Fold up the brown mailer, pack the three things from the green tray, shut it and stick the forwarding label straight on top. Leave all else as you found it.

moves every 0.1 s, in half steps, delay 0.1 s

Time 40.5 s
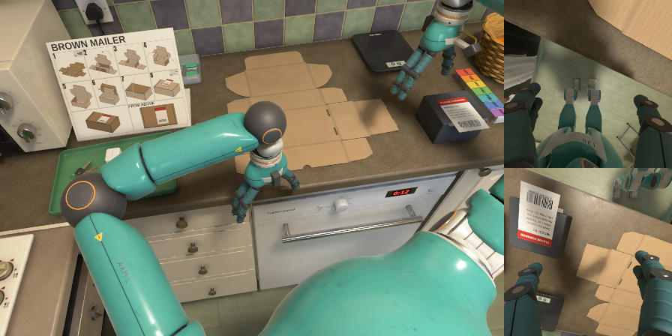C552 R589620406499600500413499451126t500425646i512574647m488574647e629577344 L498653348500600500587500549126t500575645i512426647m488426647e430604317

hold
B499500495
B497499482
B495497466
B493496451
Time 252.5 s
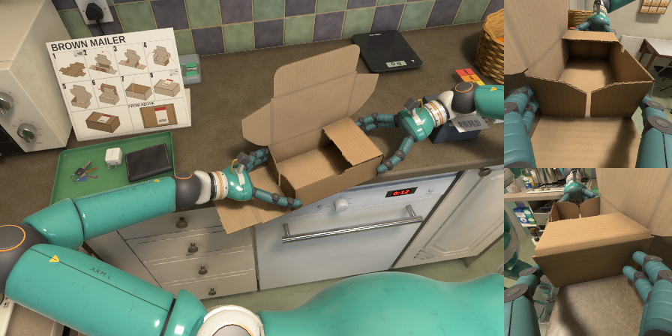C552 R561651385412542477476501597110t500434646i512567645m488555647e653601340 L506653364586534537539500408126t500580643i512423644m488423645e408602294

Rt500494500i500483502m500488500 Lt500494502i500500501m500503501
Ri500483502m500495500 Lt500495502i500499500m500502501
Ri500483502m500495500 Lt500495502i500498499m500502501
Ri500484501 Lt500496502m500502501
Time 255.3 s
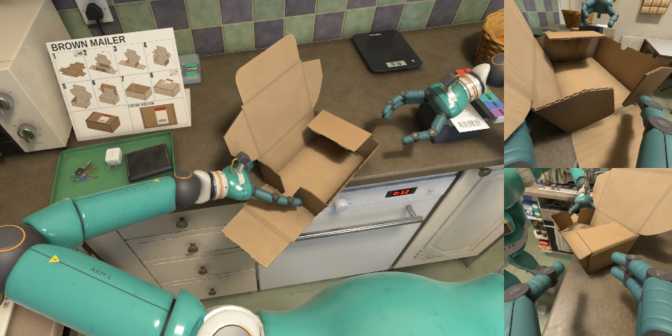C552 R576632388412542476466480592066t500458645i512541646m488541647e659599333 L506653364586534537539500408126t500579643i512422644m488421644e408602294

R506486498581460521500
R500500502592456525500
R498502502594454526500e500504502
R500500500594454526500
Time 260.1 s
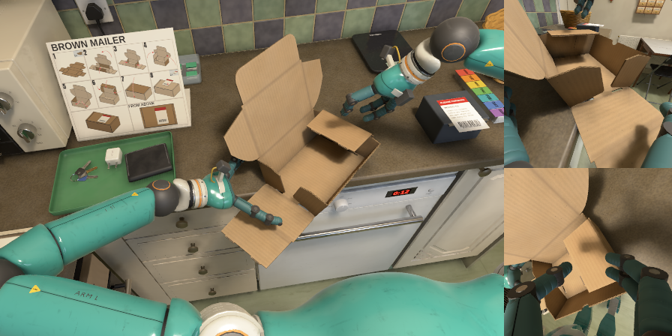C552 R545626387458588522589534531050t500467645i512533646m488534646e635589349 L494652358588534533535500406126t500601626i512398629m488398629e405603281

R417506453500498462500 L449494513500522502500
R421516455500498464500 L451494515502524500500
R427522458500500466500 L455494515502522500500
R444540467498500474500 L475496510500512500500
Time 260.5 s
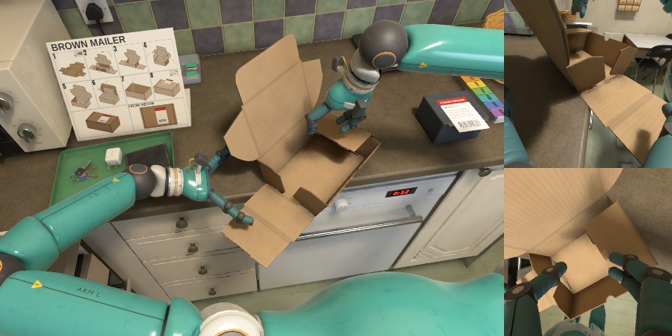C552 R528628376485597521595508532059t500461645i512537646m488537646e607580354 L483651360592534518518502402126t500602626i512398629m488398628e406602286

R460560474499500482500 L492498502500504500500
R481584485e465520514
R494596494500500498500e489528517
R500590498
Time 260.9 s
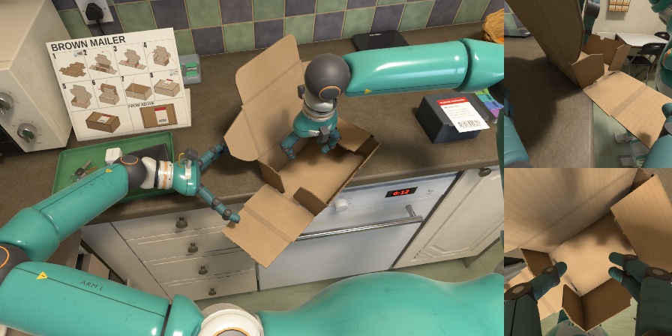C552 R521643372497598521595496531059t500461645i512537646m488537646e597584357 L481651361593534515515502401126t500602626i512398629m488397628e406602286

R500574498
R500552498
R500534500
R500518500
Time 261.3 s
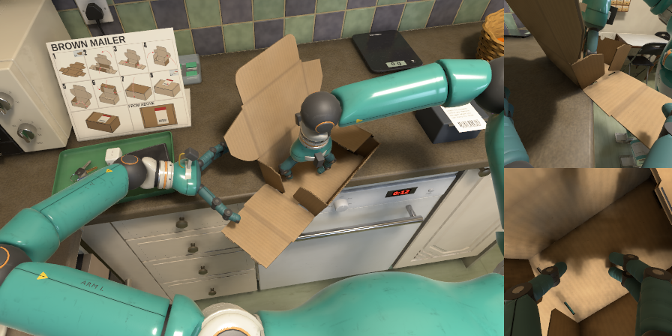C552 R521658372497598521595496531059t500461645i512537646m488537646e596589360 L481651361593534515515502401126t500602626i512398629m488397628e406602286

hold
R500508502500506500500m500500501
R500508504500512498500
R498508506498516498500
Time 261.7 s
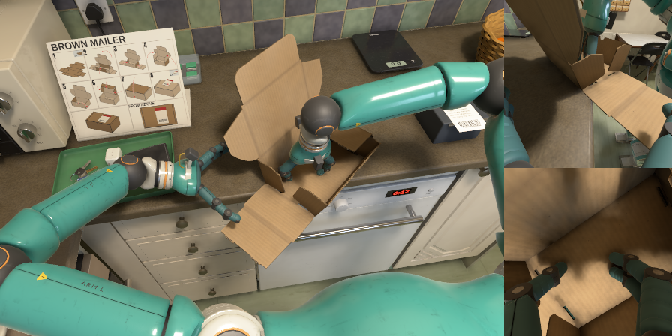C552 R520658372497598521596497528059t500462645i512537646m488538646e596589360 L481651361593534515515502401126t500602626i512398629m488397628e406602286

R496508508498520500500t500499501
R497508510500524500500
R497508510502526500500
R497508510500528500500
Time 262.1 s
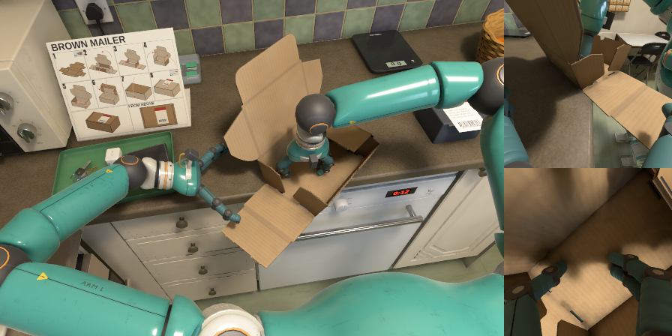C552 R520658373501598521599497514060t500462646i512537646m488540647e593589359 L481651361593534515515502401126t500602626i512398629m488397628e406602286

R497508510500530500500m500496500 L502500504
R497510510500530500500t500499500m500495500 L517504511
R499510510500528498500m500494500 L533506520
R499510512500526498500e482498497 L541506524
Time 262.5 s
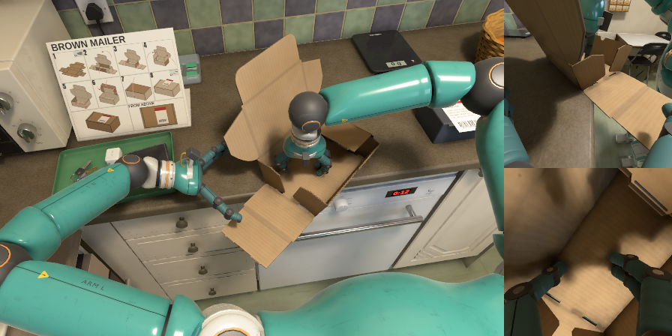C552 R519658375505598520600497492061t500461646i512537646m488541647e590589359 L484651362593534515515502401126t500602626i512398629m488397628e407601290

R499508512500522500500m500494500e488496497 L540506526
R501508510500520500500m500494500 L539506524
R500508508500516500500m500493500 L537506522e518490539
R500508506500510500500 L523504515
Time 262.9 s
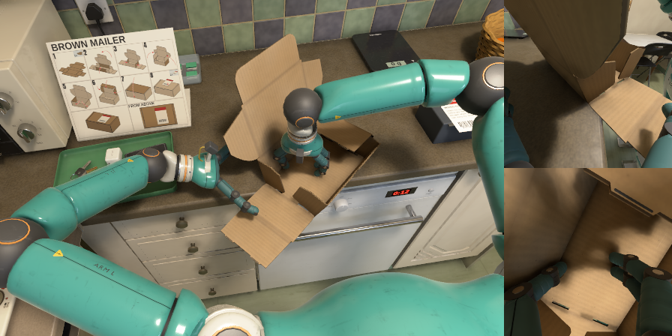C552 R519658377508598519597497477060t500461645i512537646m488539647e588588358 L493652367593534514515501401126t500602626i512398629m488397628e411600299

hold
Rm500495500
hold
Rt500494500i500505500m500499500 L496500500
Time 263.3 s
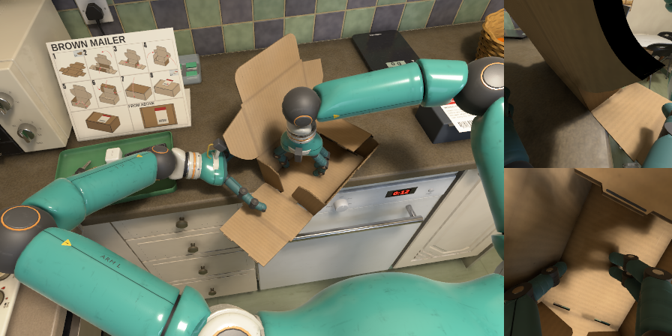C552 R519658377508598519597497475059t500461645i512537646m488538647e588588358 L495653368593534515515502401126t500602626i512398629m488397628e411599300

R500500504t500484500i500513500m500509500 L486500497
R500490504t500472499i500521500m500522500 L474500496
R500490500t500464496i500523500m500529499 L470500494
R502494496t500471495i500521500m500525499 L471500492
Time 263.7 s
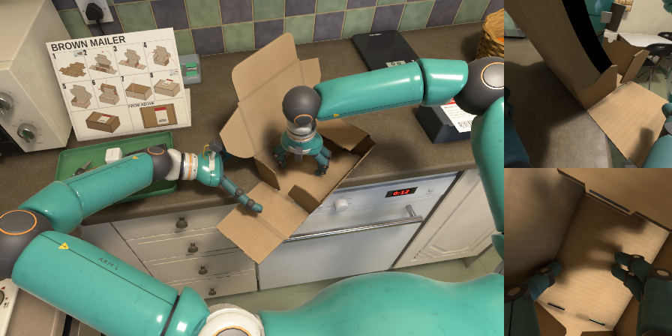C552 R519657377508598519597497475093t500442646i512553647m488551647e588587358 L491653368593534515515502401126t500602626i512398629m488397628e410600297

R504498494t500486498m500513500 L484500495
R504500494t500497500m500505500 L496502498
R504500494t500504502
Rt500506503
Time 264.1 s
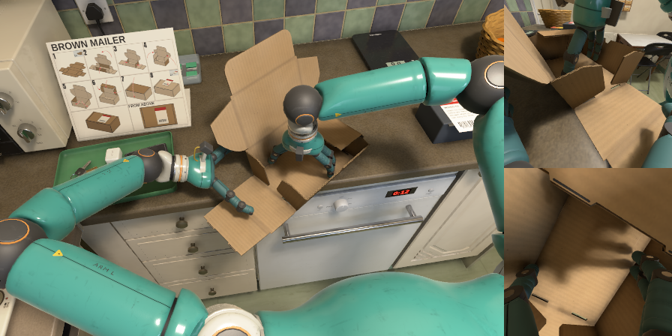C552 R520657376508598519597497474126t500422643i512570647m488569647e589587358 L488653367593534515515502401126t500602626i512398629m488397628e409600295

R502500494t500506502
R504502494
R504502494 L500500500
R504500494t500501500
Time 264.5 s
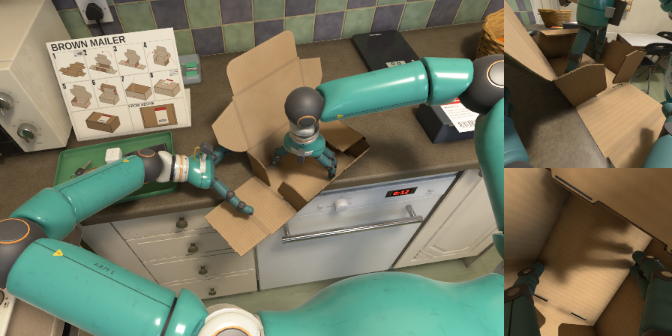C552 R521657375508598519597497474123t500429645i512570647m488569647e589586358 L488653367593534515515502401126t500602626i512398629m488397628e409600295

R504500494
R504500494
R504500496
R504500496
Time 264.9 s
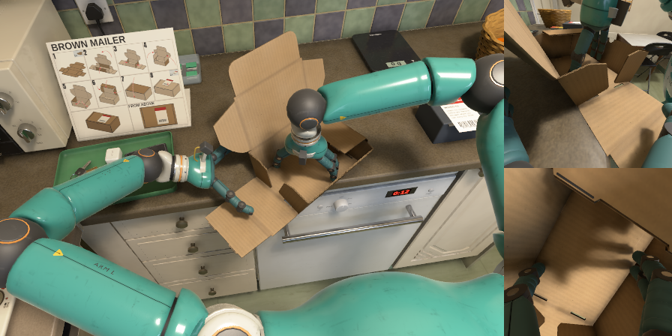C552 R521657373508598519597497474123t500430645i512570647m488569647e590586358 L488653367593534515515502401126t500602626i512398629m488397628e409600295

R502500494
R502500494
R504500494
R504500496500502500500
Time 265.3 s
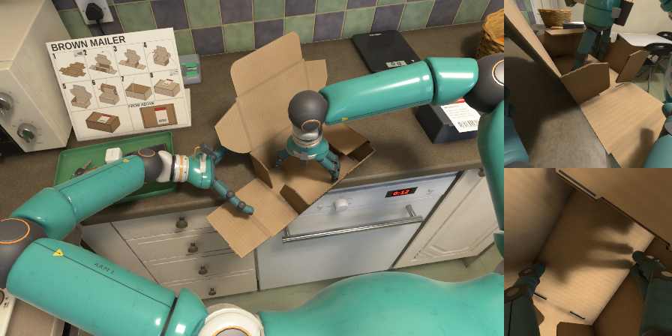C552 R522657372508598519597497474123t500430645i512570647m488569647e591586358 L488653367593534515515502401126t500602626i512398629m488397628e409600295

R502500498500506500500
R498502502500512498500
R496502504500518498500
R496500504500522500500
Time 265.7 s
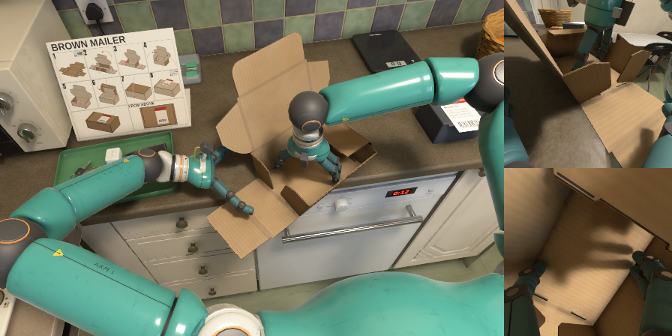C552 R522657372510598518595496468123t500430645i512570647m488569647e589586357 L488653367593534515515502401126t500602626i512398629m488397628e409600295

R496500506502524500500
R496500506502526500500
R496500506500528500500
R498500508500530500500
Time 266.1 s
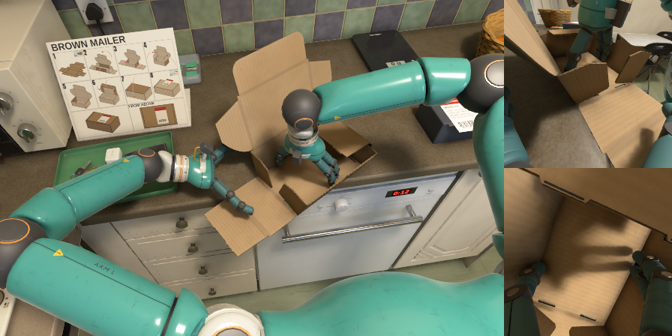C552 R521657373513598517587497450122t500430646i512570647m488568647e586586357 L488653367593534515515502401126t500602626i512398629m488397628e409600295

R498502508500528500500
R498502506500526500500m500502499 L502500500
R498502508500526500500t500498500 L514500503
R498500508500524500500 L526500506
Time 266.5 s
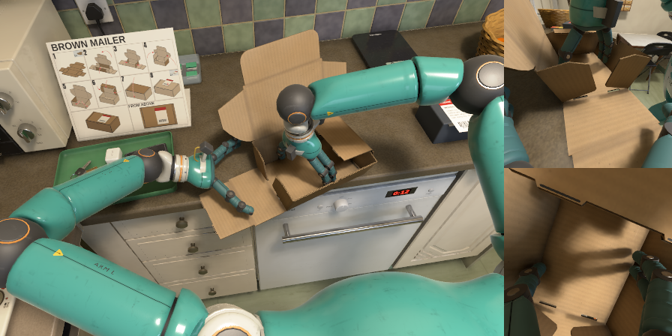C552 R521657375516598513574497433121t500430646i512570647m488568647e584586357 L488653367593534515515502401126t500602626i512398629m488397628e410600296

R500500506500518500500m500503499e490496497 L533500508
R500502504500514500500 L531500508
R500502502500508500500m500504499 L518500505
Rt500498499m500504499
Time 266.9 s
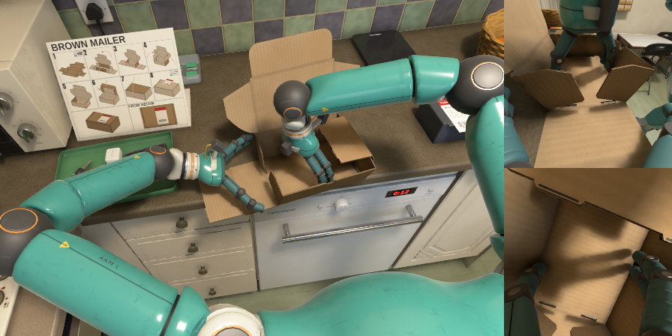C552 R521657376518598511565497424122t500430646i512570647m488568647e583586357 L495653368593534514515502401126t500602626i512398629m488397628e411599300

Rm500505499
hold
Rt500503499i500496500m500498499
Rt500511500i500488500m500490500 L500500502
Rt500512500i500488500m500489500 L498500506
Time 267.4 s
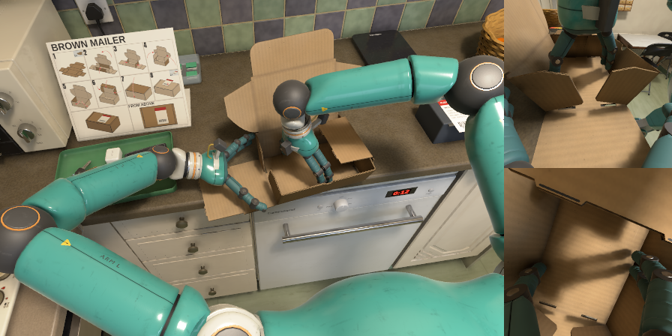C552 R521657376518598511565497424113t500434646i512565647m488565647e583586357 L495653369593534515515502401126t500602626i512398629m488397628e411600300

Rt500509500i500489500m500488500 L498500506
Rt500506500i500489500m500489500 L498500506
R496498500500492500500t500504500i500488500m500489500 L500500506
R494498500500482500500t500505500i500489500m500489500 L502500506500498502500
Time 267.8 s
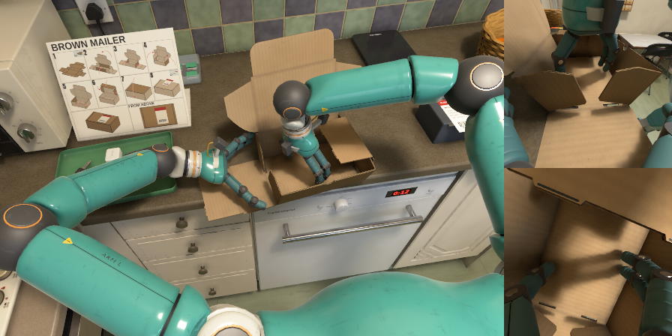C552 R521657376518598511567497425089t500445646i512550647m488550647e583586357 L495653370593534515515502401126t500602626i512398629m488397628e412600301

R492498500500480500500t500507500i500496500m500496500 L504500506
R492498500500480500500t500508500i500495500m500495500 L508500504500500500500
R494498500500478500500t500509500i500496500m500496500 L510500503
R494498500500478500500t500502500i500496500m500495500 L512500503
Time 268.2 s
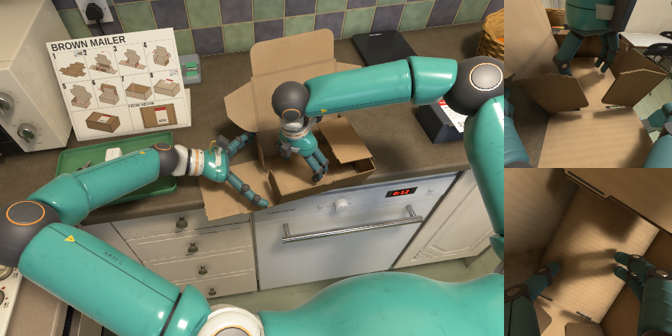C552 R519656376516598514578496437073t500453646i512543647m488543647e583586357 L496653371592535515516502401126t500602626i512398629m488397628e412599302

R494498502500480502500t500515498i500486498m500485498 L512500503
R492500500500480502500t500502500i500499500m500499500 L512500501
R492498500500478500500t500502500i500501500m500501500 L512500501
R494498500500478500500i500506501m500506501 L510500503
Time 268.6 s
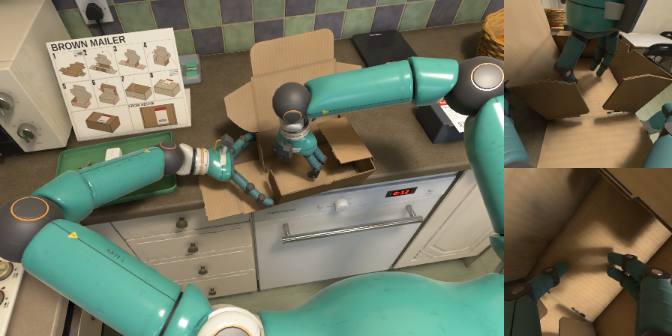C552 R517656376513598516587497451062t500459646i512538646m488538646e583587357 L499653371592535515516502401126t500602626i512398629m488397628e413599304

R494498502500480500500t500499500i500503500 L506500502
R494500502500480500500t500499500m500502500
R494504500500484500500
R496506500500488500500
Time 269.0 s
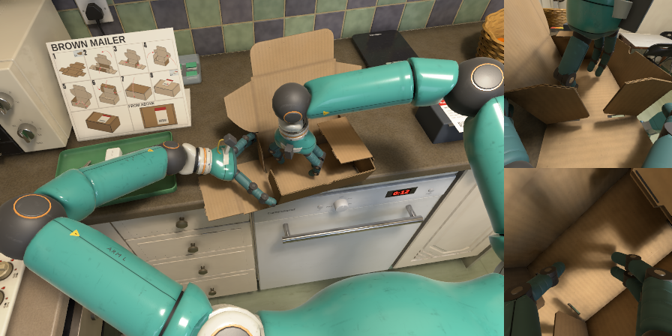C552 R516656377511598518593497464065t500458646i512541647m488541647e583587358 L500653372592535515516502401126t500602626i512398629m488397628e413599304

R498510498
R500514498
R500516500
R500516500
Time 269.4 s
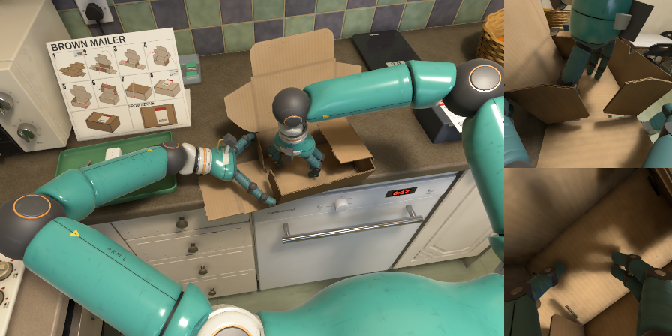C552 R516658377510598519594497467066t500459645i512541647m488541646e583588358 L500653371592535515516502401126t500602626i512398629m488397628e413599304

L502502496502500500500
L503502490
L503502488502500500500
R502516500m500499501 L505502486
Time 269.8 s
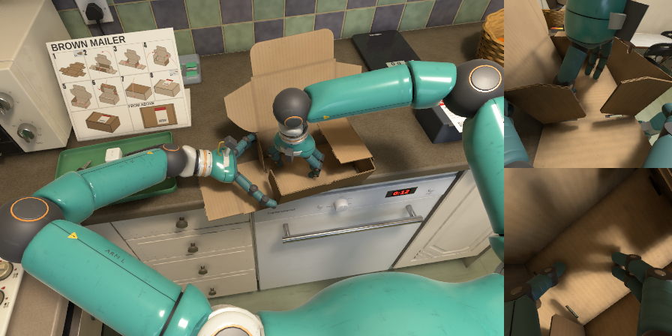C552 R516658377509598519594497467065t500459645i512541647m488542646e584589358 L500653370592535516516503401126t500602626i512397628m488397628e413599303

Rt500498500 L507502486502500502500
L507502486
Rm500498501 L507502490502498500500
Rt500498501 L508502494502496500500
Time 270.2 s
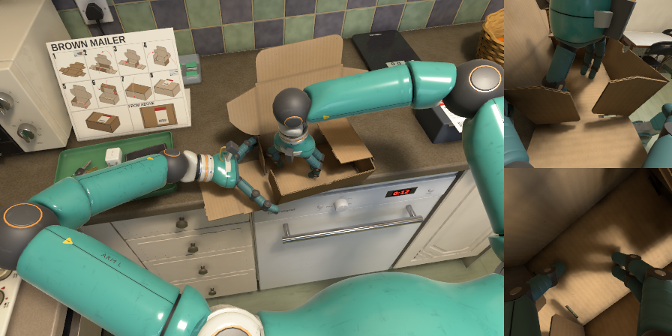C552 R516658377510598519594497467066t500459645i512541647m488542646e583589358 L501653367592535518518505402126t500602626i512397628m488397628e411600301

L510502497500494500500
Rt500498501 L510500499500494500500
L510500501500492500500i500501501
L512500501500492500500
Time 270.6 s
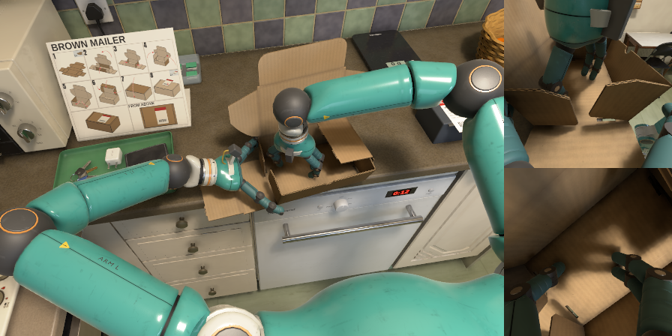C552 R516658377509598519594497467066t500459645i512541647m488542646e584589358 L503653367591535524524505403126t500602626i512397628m488397628e411600299

Rt500497501m500498502 L512500501500492500500
L512500501500492500500i500502502
Li500503502
Rm500498501 L506502500500500500500
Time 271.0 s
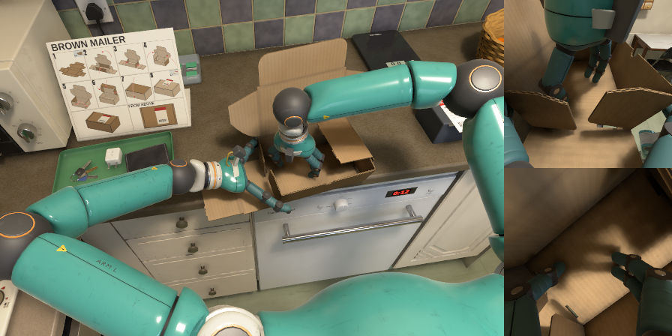C552 R516658377510598519594497467066t500458646i512541647m488541647e584589358 L504653367589534530530505405126t500602626i512396627m488397628e410600298

Li500504503
L504500500
Rt500497500
Lt500492507i500501501m500509506
L502498502498502500500t500488510m500514509
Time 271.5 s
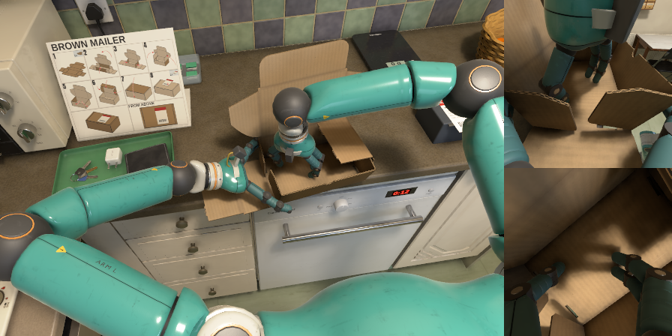C552 R516658377510598519594497467066t500458646i512541647m488541647e583589358 L504653368589534530530505405126t500602626i512398629m488398629e410601298

Rt500497500 L498498502t500488510i500501500m500513508
L498498504496502498500t500494505i500501501m500499499
Rm500499500 L496496504t500498501i500503503m500500501
L496496504i500501502m500501501
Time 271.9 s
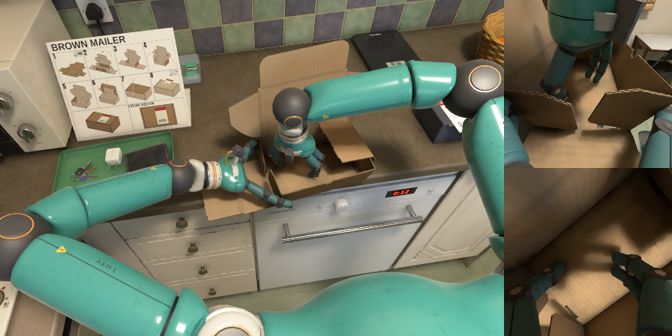C552 R516658377510598519594497466066t500458645i512541647m488541647e583589358 L504653368589534529530503405126t500592635i512399629m488405634e410600298

L496496504498500500500t500497502i500508506m500506503
L496498502t500496502
Rt500497501 L496498502i500507504m500503501
L496498502t500497502i500503501
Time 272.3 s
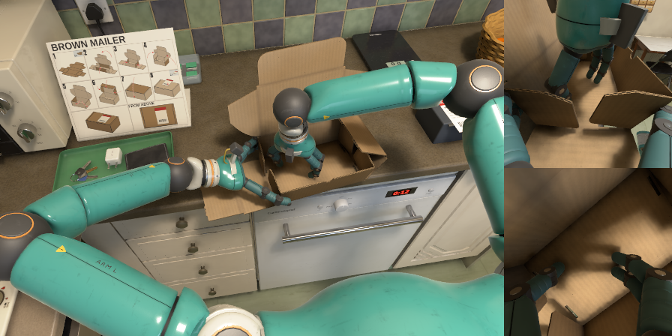C552 R516658377510598519594497467066t500458645i512541647m488541646e584589358 L503652368589534529530502405126t500590635i512403633m488409636e410600298

Rm500499501 L494498502t500497502m500502501
L494498502t500497502m500503502
L494498502498500500500t500495503i500503502m500504503
Lt500495503m500505503
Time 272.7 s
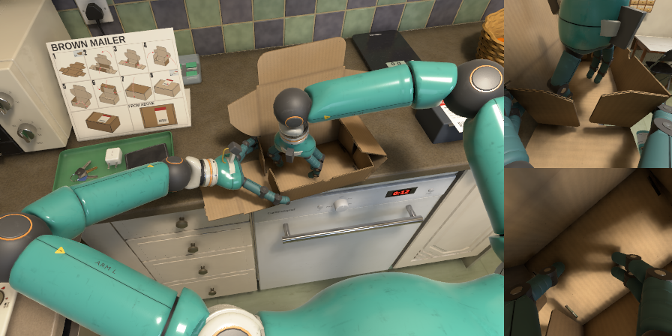C552 R516658377509598519594497467066t500458646i512541647m488541646e584589358 L502652368589534529530502405126t500589636i512404633m488410636e410599297

Lt500494503i500504503m500506503
Lt500494503i500505503m500507503
L500502500t500494503i500505503m500507503
Lt500494504m500507504
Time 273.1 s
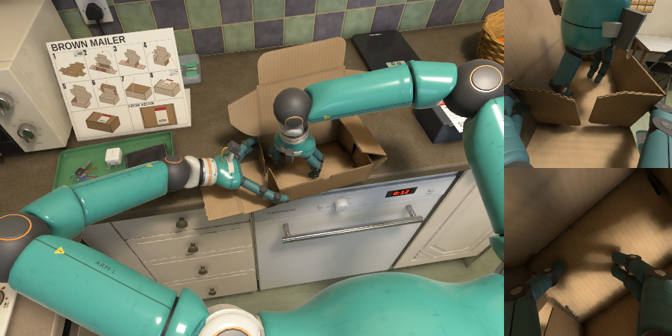C552 R516658377509598519594497467066t500458646i512541647m488541646e584589358 L502651368589534529530502405126t500585638i512407635m488413638e410599297

Lt500494503i500504502m500507504
Lt500493504m500509505
Rm500499501 Lt500491504i500506503m500511506
Lt500491504m500512506
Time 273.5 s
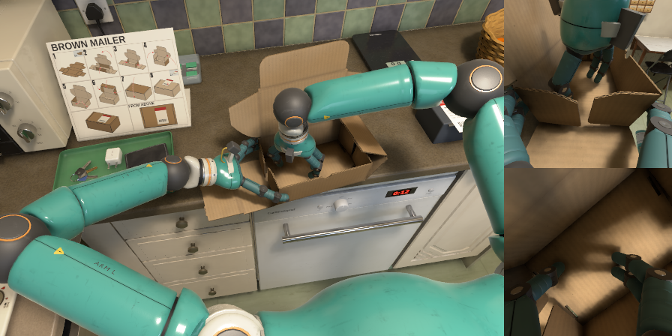C552 R516658377509598519594497467066t500458646i512541647m488541646e584589358 L502651368589534529530502405126t500582640i512410636m488415639e410599297

Lt500491504i500505503m500513506
Lt500491504i500505503m500514506
Rt500496500 Lt500491504i500505502m500515506
Lt500490504i500505502m500516506
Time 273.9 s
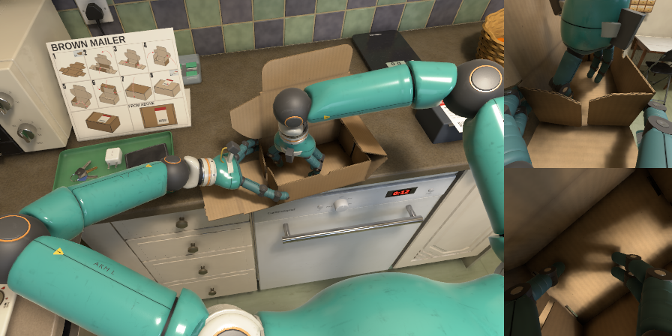C552 R516658377510598519594497467066t500458646i512541647m488541646e584589358 L502651368589534529530502405126t500577643i512415639m488418641e410599297

Li500510505m500515506
R500512500500500500500 Lt500490503i500511505m500516506
R500478500500498502500e508482492 Lt500489504i500512506m500517507
R502438500502496506500
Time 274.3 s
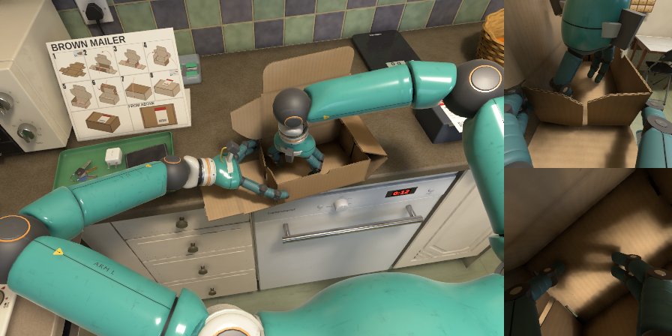C552 R516658376510598518594497467068t500456646i512541647m488541647e584587358 L501651368589534529530502405126t500576643i512419641m488420642e410599297

R508408498507492514500t500501500 Lt500492504i500508504m500511505
R512406493509486521500t500503500m500501500 Lt500496502i500504502m500507503
R522414495512484525500m500501499 Lt500498501i500502501m500503502
R532424500512482525500 Lt500499500i500499500m500501501
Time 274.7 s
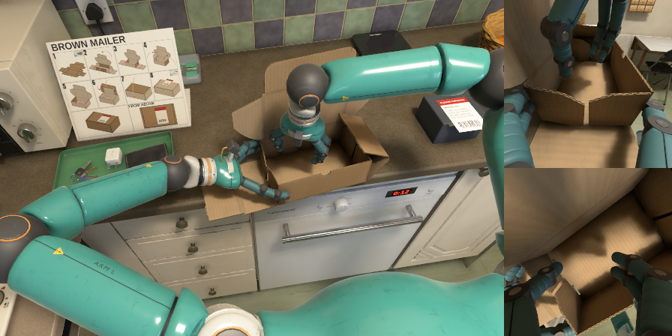C552 R517639376496597524596511475067t500456646i512541647m488540647e597579354 L502651368589534529530502405126t500578643i512420642m488421643e410599297

R549442509512482525500 Lt500501500i500497499m500500501
R565460518512484525500e617508483 Lt500502500i500496499m500499500
R580474525510482525500e629522476 Li500497498m500499499
R586480527510482525500 Lt500499500
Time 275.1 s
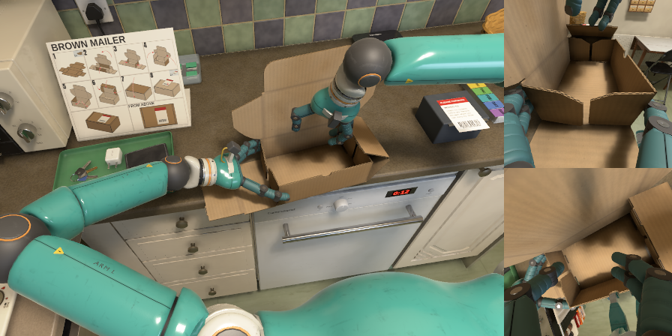C552 R529626378473591531594531490067t500457646i512541647m488541646e623581350 L502651368589534529530502405126t500583641i512415640m488417642e410599297

R588490531510482525500 Lt500499500i500500499m500500499
R586500533512482525500
R578516535512484525500 Lt500498501i500501501m500501501
R572532538512484525500 Lt500495502i500506503m500503502
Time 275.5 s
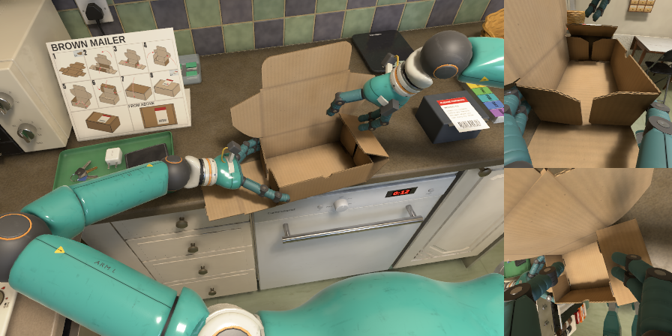C552 R548625386451581533587550507067t500457646i512541647m488541646e649593340 L502652368589535529530502405126t500584640i512412638m488415640e410599297

R565548542512482525500 Lt500491504i500510505m500506503
R559556543510482525500 Lt500487506i500514507m500509504
R538538530507488518500 Lt500487505i500513506m500509504
Lt500491504
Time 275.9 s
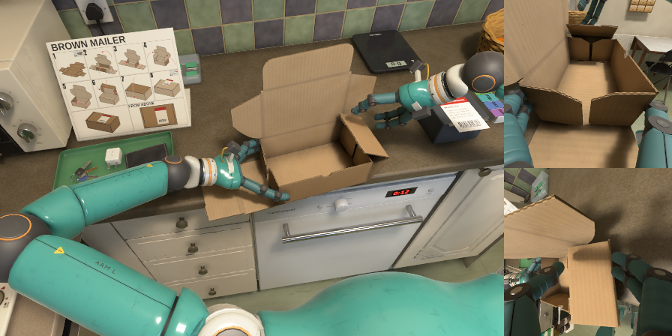C552 R562635394433567532574564521067t500457646i512541647m488541646e661603331 L502651368589534529530502405126t500578643i512419641m488419642e410599297

Lt500496502i500507503m500504502
Lt500498501i500504502m500502501
R498504500t500503500i500497500m500497500 Lt500499501i500502501m500501501
R478518499498502502500t500507499i500495500m500495500 Lt500499500i500501500m500501500
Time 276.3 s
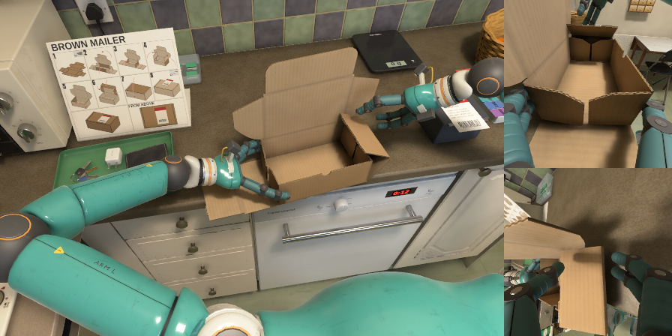C552 R562635395432566532573564523066t500458646i512541647m488541646e661603331 L502651368589534529530502405126t500579643i512419641m488419642e410599297

R452532497498502504500t500502500i500498500m500498500e480498527 Lt500499500i500500499m500500499
R446528493t500509499i500493500m500493500e474492530 Lt500501499i500499499m500499499
R451512489502500496500t500499500i500500501m500499500e472492530 Lt500501499i500498499m500498499
R461506488503502488500i500501500e470490530
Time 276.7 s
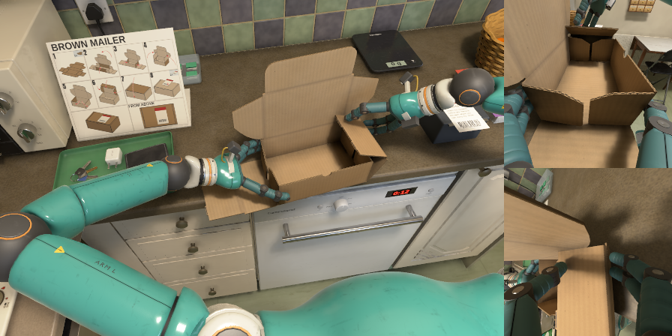C552 R553640394432566532573565521055t500464645i512536647m488536646e656602338 L502652368589535528530501405126t500581641i512417639m488417641e410600297

R467504490505502484500m500502500e466482528
R478508493507500476500
R486510497508498469500 Li500503501
R490510499508500467500 Lm500501500
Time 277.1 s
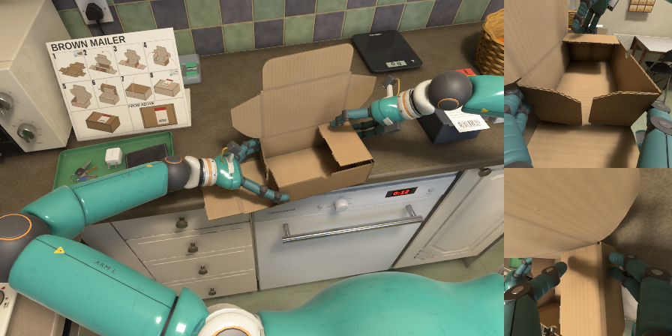C552 R547642392443574535582552524060t500461645i512538647m488538646e648598344 L502652368589535529530502405126t500583640i512414638m488416640e410599297

R492512496510500467500 Lt500497502
R492514496510500467500 Li500503502
R494514498508500469500 Lt500496502i500504502
R496508500507500480500
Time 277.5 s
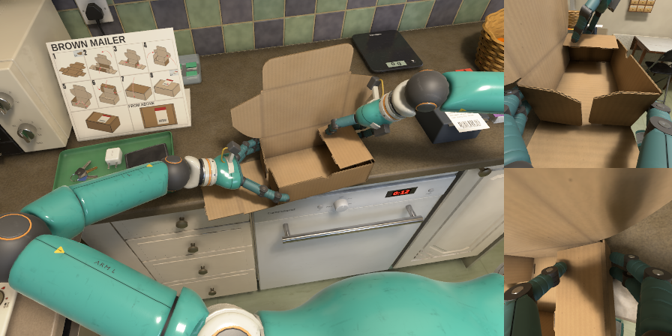C552 R545645392462583541592528527060t500461645i512538647m488538646e638593349 L502652368589535529530502405126t500583640i512415638m488416640e410599297

Lt500495502
hold
Lt500496502i500504502
Rt500503500i500497500m500497500 Li500505502
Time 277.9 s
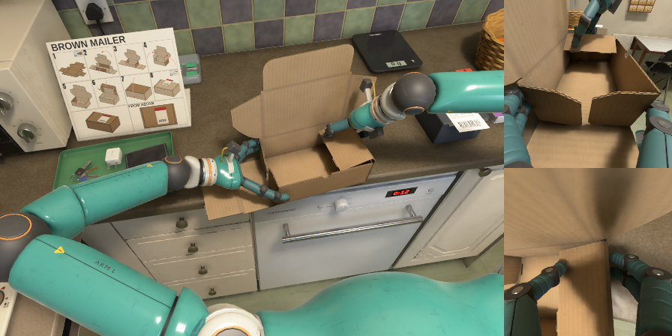C552 R545645392467584543594522527060t500461645i512538647m488538646e637593350 L502652368589535529530502405126t500581641i512415639m488416640e410599297

R500504500500500496500t500505500i500495500m500495500 Li500505503
R502508500502500494500m500499500 Lm500502501
R500510502504500492500t500505500i500495500m500501500
R500510502502502492500t500505500i500495500
